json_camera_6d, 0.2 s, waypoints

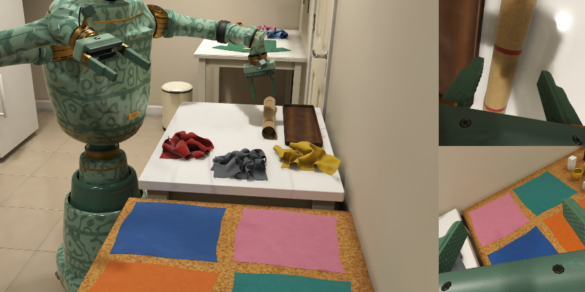R -206 -174 1138, 80 53 -27, -49 33 -81, 110. L 165 -192 1844, 19 91 36, -98 14 17, 63. Base. Camera 1461, 2 -92 -38
{"right": {"position": [-0.206, -0.174, 1.138], "rotation": [0.342, -0.780, -0.524, -0.489, 0.328, -0.808], "gripper": 0.110}, "left": {"position": [0.165, -0.192, 1.844], "rotation": [-0.101, 0.387, -0.916, -0.976, 0.141, 0.167], "gripper": 0.063}, "base": [0.000, 0.000, 0.000]}

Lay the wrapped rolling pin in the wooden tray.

{"right": {"position": [-0.206, -0.174, 1.137], "rotation": [0.342, -0.780, -0.524, -0.489, 0.329, -0.808], "gripper": 0.110}, "left": {"position": [0.173, -0.181, 1.848], "rotation": [-0.101, 0.387, -0.916, -0.976, 0.141, 0.167], "gripper": 0.063}, "base": [0.000, 0.000, 0.000]}
